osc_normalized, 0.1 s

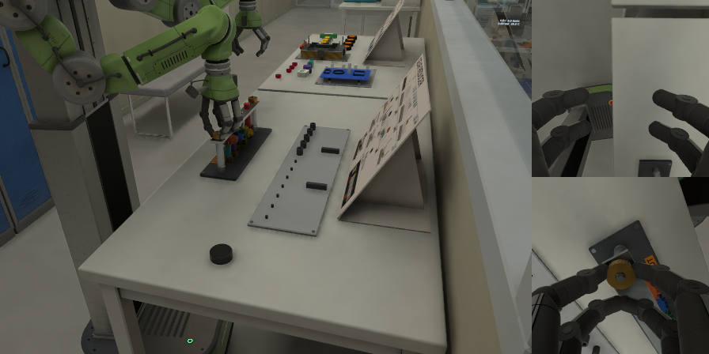R 293 -68 115, 0 0 -100, -79 61 0, 19, tips 17 -17 145, 18 18 145, -18 5 141, -18 -4 141. L 275 508 171, 0 0 -100, 98 -19 0, 59, tips 18 38 138, 18 -37 138, -18 -38 138, -18 38 138. Base. Camera 529 -1044 544, -12 86 -49, 99 12 -3

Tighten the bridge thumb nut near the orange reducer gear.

[0.008, -0.012, -0.001, -0.001, 0.004, -0.201, 0.95, 0.000, 0.000, 0.000, 0.000, 0.000, 0.000, 0.000, 0.000, 0.000, 0.000, 0.000, 0.000, 0.000, 0.000, 0.000, 0.000, 0.000, 0.000, 0.07, 0.000, 0.000, 0.000, 0.000, 0.000, 0.000, 0.000, 0.000, 0.000, 0.000, 0.000, 0.000, 0.000, 0.000, 0.000]
